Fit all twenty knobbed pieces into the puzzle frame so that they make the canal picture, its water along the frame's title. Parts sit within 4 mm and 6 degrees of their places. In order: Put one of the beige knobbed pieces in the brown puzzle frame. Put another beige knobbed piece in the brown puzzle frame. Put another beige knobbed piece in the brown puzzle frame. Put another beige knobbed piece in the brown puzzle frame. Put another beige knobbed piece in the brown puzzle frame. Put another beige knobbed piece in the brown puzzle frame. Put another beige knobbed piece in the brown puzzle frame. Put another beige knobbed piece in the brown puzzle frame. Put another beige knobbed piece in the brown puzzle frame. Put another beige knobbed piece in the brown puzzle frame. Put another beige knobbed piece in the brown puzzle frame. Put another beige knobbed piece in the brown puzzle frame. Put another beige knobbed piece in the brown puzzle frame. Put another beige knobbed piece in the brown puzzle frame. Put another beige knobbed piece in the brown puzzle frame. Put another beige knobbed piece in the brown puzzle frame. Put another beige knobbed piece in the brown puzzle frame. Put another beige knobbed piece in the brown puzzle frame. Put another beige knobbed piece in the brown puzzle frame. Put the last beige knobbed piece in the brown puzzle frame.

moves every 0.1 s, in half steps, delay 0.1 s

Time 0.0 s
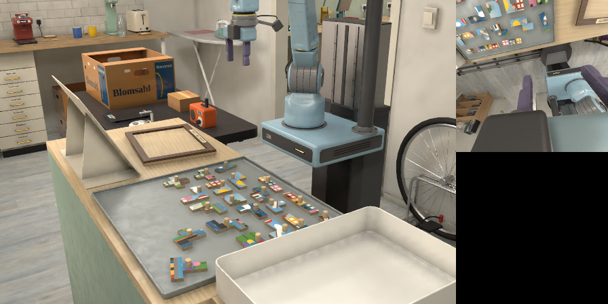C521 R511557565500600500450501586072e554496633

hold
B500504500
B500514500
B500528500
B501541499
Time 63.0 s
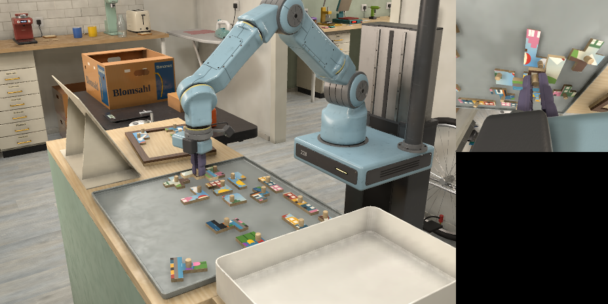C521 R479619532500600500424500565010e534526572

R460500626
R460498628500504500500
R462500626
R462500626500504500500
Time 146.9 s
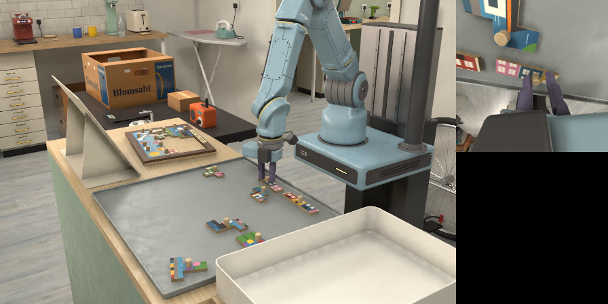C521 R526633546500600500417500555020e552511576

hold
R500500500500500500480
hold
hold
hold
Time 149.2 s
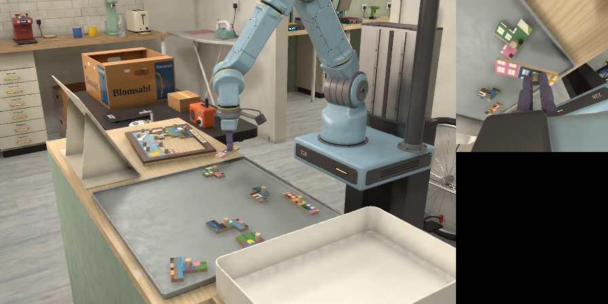C521 R497619573500600499514501599011e548507587

R437500561500572502500
R435500563500574502500
R435500561500572500500
R437500559500570500500
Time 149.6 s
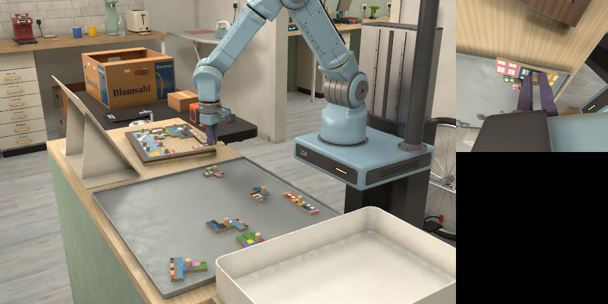C521 R482619588500600500569500572011e539512587

R437500559500572500500
R437502559500572500500
R437502561500570502500
R437500563500572502500
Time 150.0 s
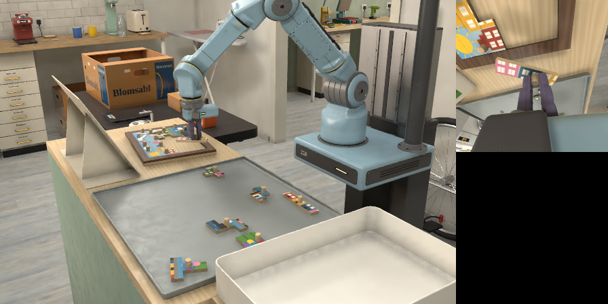C521 R470619600500600500595500532011e532518587

R437500561500572500500
R437504559500570500500
R440510556500570502500
R448514551500568502500
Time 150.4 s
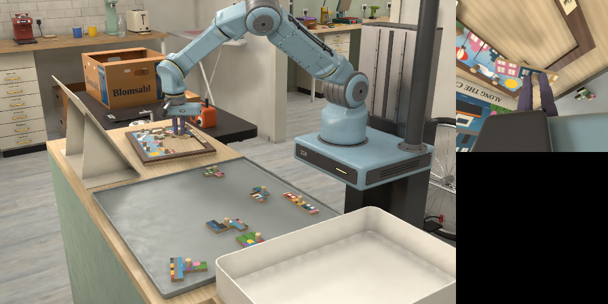C521 R456620613500600500598500479011e522528588

R461522537500554502500
R477528522500538502500
R489528510500522500500
R496522503
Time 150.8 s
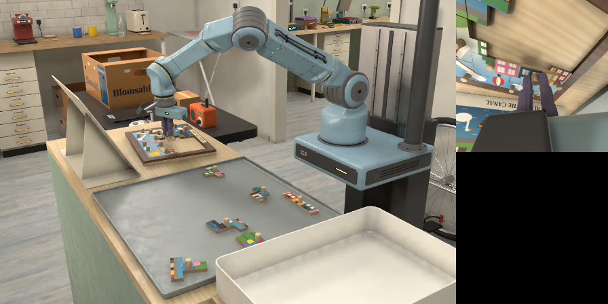C521 R447625622500600500579500439011e513539589

R500516500
R502510500
hold
hold
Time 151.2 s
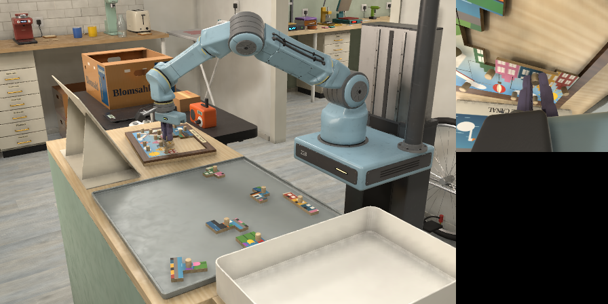C521 R447628622500600500579500438011e512541589

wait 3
R500502500
R500506500
R500508500
R500506500
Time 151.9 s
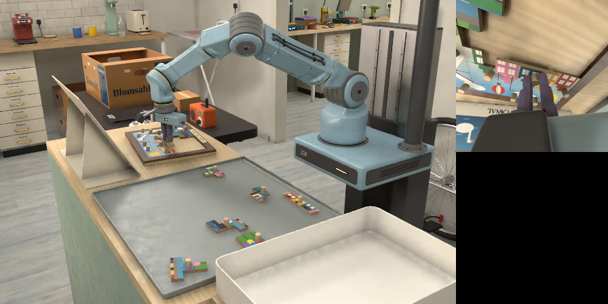C521 R447629622500600500579500438011e512541589

R500506500
R500506500
R500508498
R499508496
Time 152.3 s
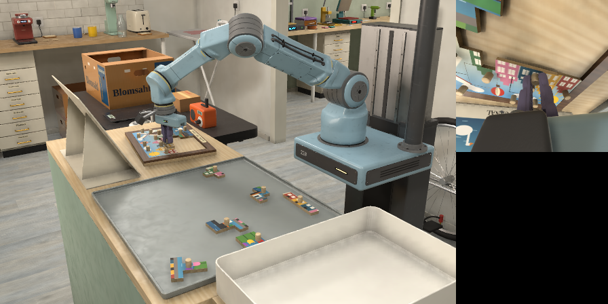C521 R447630622500600500579500438011e511542589

R497508494
R497506496
hold
hold
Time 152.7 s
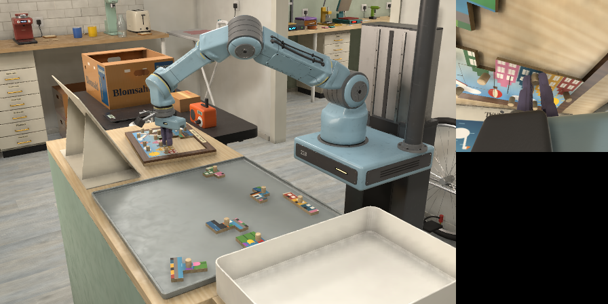C521 R446632621500600500579500438011e511543588

R500500500500500500510
hold
hold
hold
hold
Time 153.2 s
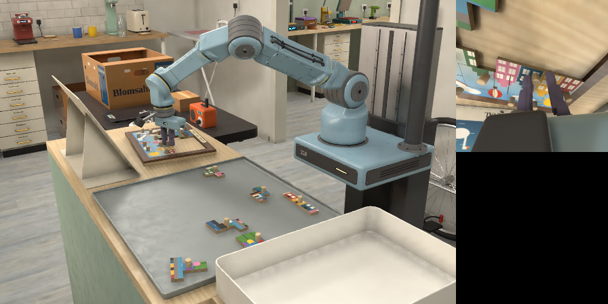C521 R446632621500600500579500438021e511543589

R500488502
R500472500
R503456491500496500500
R508446476500492500500
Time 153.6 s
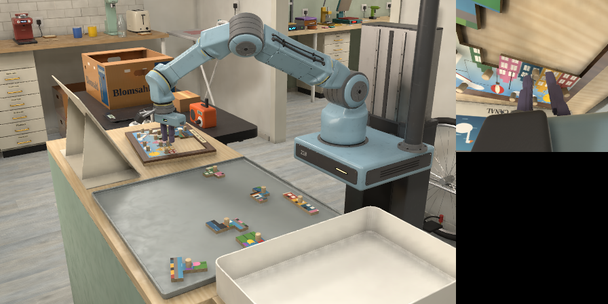C521 R446626620500600500579500439021e513540589

R519454444500488500500
R532472412500482500500
R539488390500478500500
R542496386500476500500
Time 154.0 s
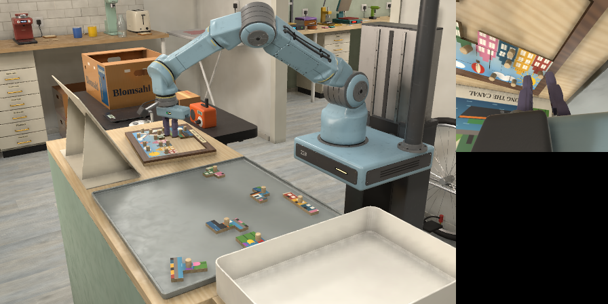C521 R451620606500600500585500448021e519534583

R544500383500476500500e553490439
R543500381500476500500
R544500383500476500500
R544500383500476500500
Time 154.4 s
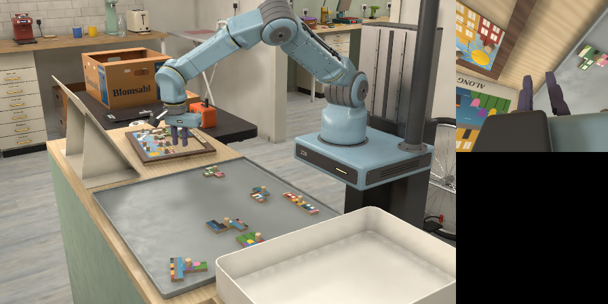C521 R461619581499600500593500464021e531531571

R542500386500478500500
R542500384500478500500
R544500383500476498500
R544500383500476498500
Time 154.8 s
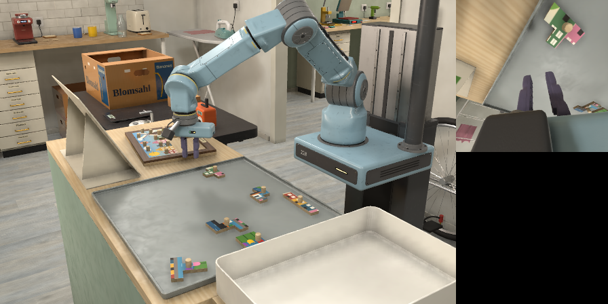C521 R470619555499600500598500481021e542531561

R542502384500476500500
R541502382500476500500
R542500384500476500500
R544500383500476500500
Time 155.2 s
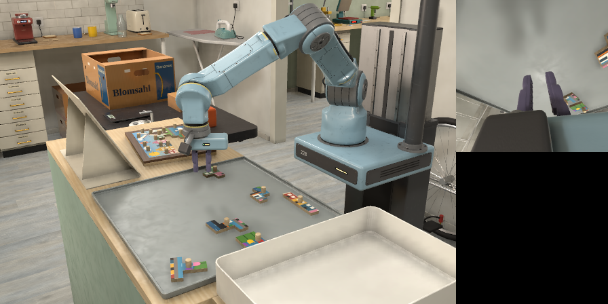C521 R480619527500600500600500501021e551535551

R545500381498476500500
R542502384498478500500
R539504392500476500500
R535510405500476500500
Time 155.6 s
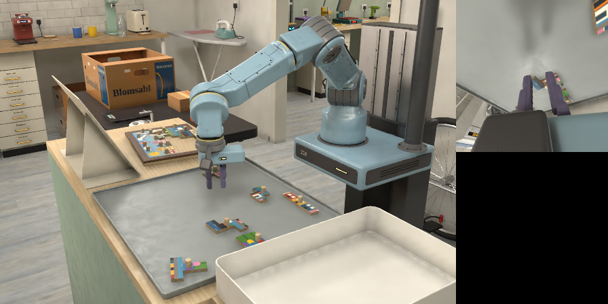C521 R490619502500600500598500519021e555543544

R526520427498476500500
R520528446498478500500
R513530467500482500500
R506528485500486500500
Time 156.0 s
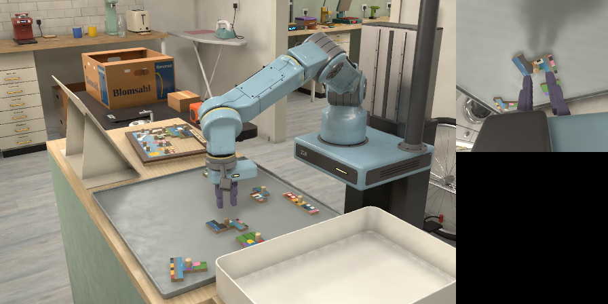C521 R494624490500600500594500533021e555550540

R501520494500490500500
R500512498
R500506500
hold
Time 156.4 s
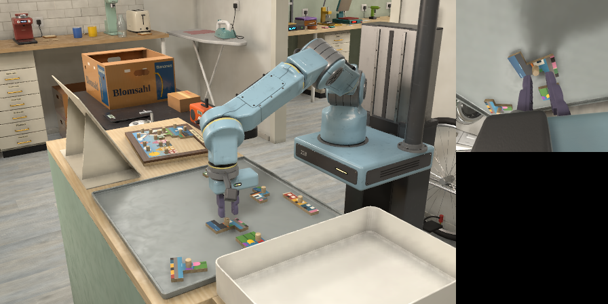C521 R495628489500600500592500539021e554553539

hold
hold
R500508500
R500518502
R500522502
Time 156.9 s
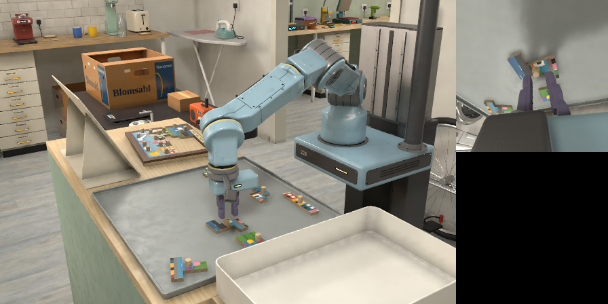C521 R495629489500600500592500539021e554553539

R500520500
R500514500
R500510500
hold
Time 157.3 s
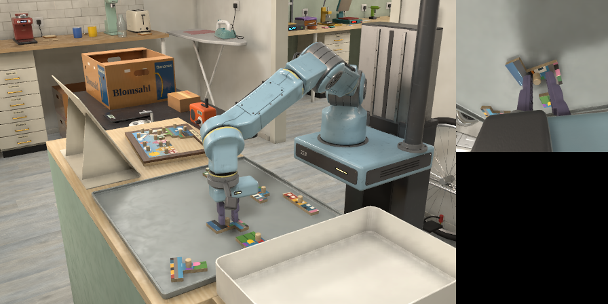C521 R495633489500600500592500539021e554555538

hold
hold
R500500502500500500479
hold
hold
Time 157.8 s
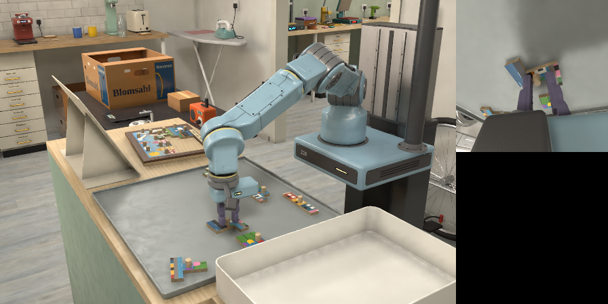C521 R495633489500600500592500539020e554555538

hold
hold
hold
hold
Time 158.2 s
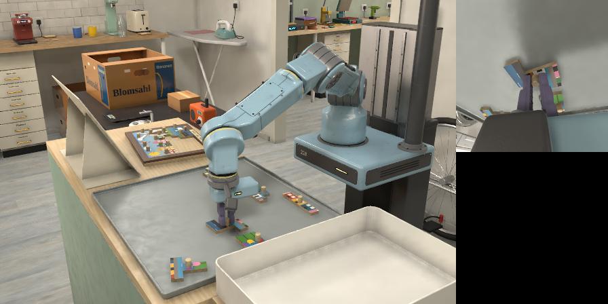C521 R495633489500600500592500539010e554555538

hold
R500484500
R500466502500498500500
R498450512500490500500
R493444532500476500500
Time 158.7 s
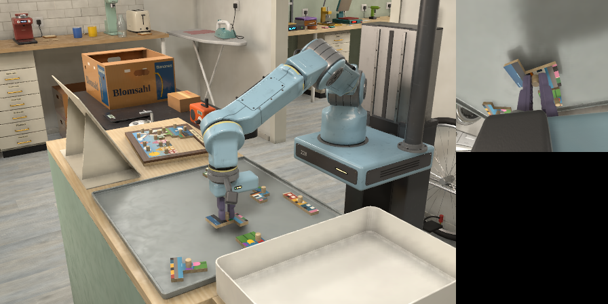C521 R495629490500600500592500540010e554553539

R484450565500460500500e501434532
R477468595500446500500
R472484616502438498500
R472494624502436498500
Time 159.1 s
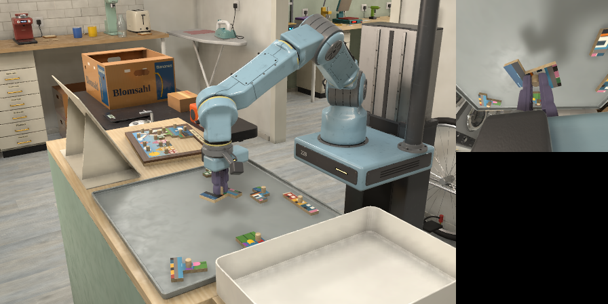C521 R491620505499600499574501568010e554540546

R471500630502434500500
R471500630500434500500
R471498630500434500500
R470498628502432500500
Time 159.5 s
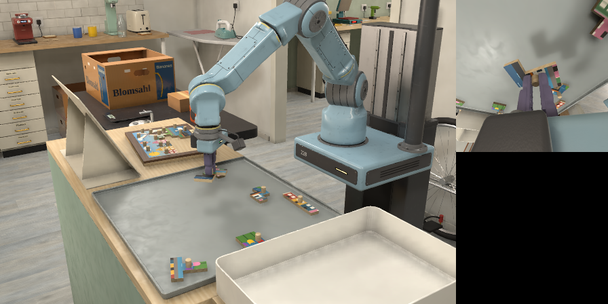C521 R485619533500600499533501595010e547526561

R472500628502432500500
R471500630502434500500
R470500628500434500500
R470500627500434500500
